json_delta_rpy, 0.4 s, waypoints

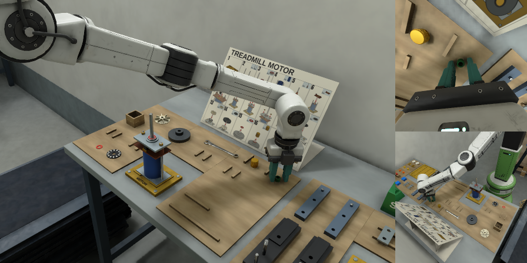R 869 -280 19, 0 0 -100, 71 -70 0, 30. Base. Camera 112 -620 686, 63 56 -55, 68 -73 3

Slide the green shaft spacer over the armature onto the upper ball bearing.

{"arm": {"position": {"x": 0.1, "y": -0.4, "z": -4.0}, "grip": 0.27}, "base": {"forward": 0.1, "left": 0.1, "turn_left": 0.0}}
